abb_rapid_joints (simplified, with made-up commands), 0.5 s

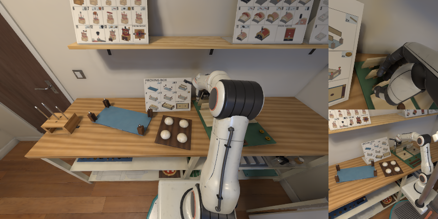R joints 7 25 93 -53 36 58, 763 -146 1032, 10 -4 -99, 75 -65 10, 25, tips 21 43 176, 34 90 178, 9 90 178, -14 57 94, -31 56 85. Torso joints 544. Base. Head 0 44. Camera 24 156 1615, 72 0 -70, 0 -100 0
MoveAbsJ [6.7,25.1,93.3,-53.1,35.6,58.0], v10, fine, tool0;
g_MoveTo 25.2;
Set_thumb [21.3,43.5,176.4];
Set_index [33.6,89.9,177.6];
Set_middle [8.8,89.9,178.0];
Set_ring [-14.2,56.9,93.6];
Set_little [-30.5,55.6,85.0];
Set_torso [544.2];
Set_base [0.0,0.0,0.0];
Set_head [0.1,44.0];

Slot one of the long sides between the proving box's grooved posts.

MoveAbsJ [17.4,29.2,88.8,-19.5,19.4,16.5], v300, fine, tool0;
g_MoveTo 25.7;
Set_thumb [21.5,43.0,176.2];
Set_index [33.6,90.2,177.7];
Set_middle [8.8,90.1,178.1];
Set_ring [-14.3,56.9,93.7];
Set_little [-30.1,55.7,85.1];
Set_base [0.0,-0.2,0.0];
